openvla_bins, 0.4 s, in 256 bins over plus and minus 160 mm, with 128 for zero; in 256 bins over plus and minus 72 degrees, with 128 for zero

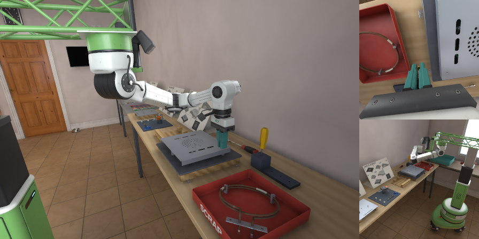R 177 104 733, 7 95 30, -40 -25 88, 8. Base. Camera 479, -5 -96 -29

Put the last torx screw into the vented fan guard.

64 119 168 128 128 128 1 128 128 128
